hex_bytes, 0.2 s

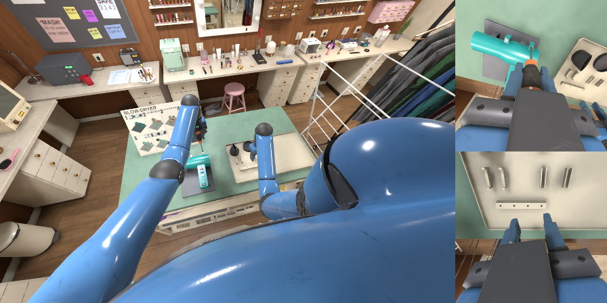R 163 739 457, 0 100 0, 91 0 42, 42. L -153 636 516, 0 100 0, 92 0 39, 30. Base. Camera 860, 0 83 56, 100 0 0

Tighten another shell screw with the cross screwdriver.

8008008008008008008C47F67E77FC800801299FF0800800800
